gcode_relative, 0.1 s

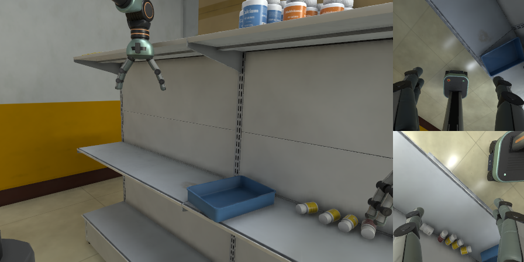R 193 -606 867, 0 0 -100, 0 100 0, 126, tips 0 -75 146, 12 74 147, -12 74 147. L 641 -16 1077, 0 0 -100, 0 -100 0, 126, tips 0 75 145, 12 -74 147, -12 -74 147. Camera -228 -219 1085, 98 1 -18, 2 -100 2

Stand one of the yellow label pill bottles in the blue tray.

T1 G91 G1 X0.4 Y-0.3 Z0.3
T1 M100 (thumb) 0.0 1.0 0.0
T1 M100 (index) 0.0 -1.0 0.0
T1 M100 (middle) 0.0 -1.0 0.0
T2 G91 G1 X-0.1 Y0.2 Z-0.6
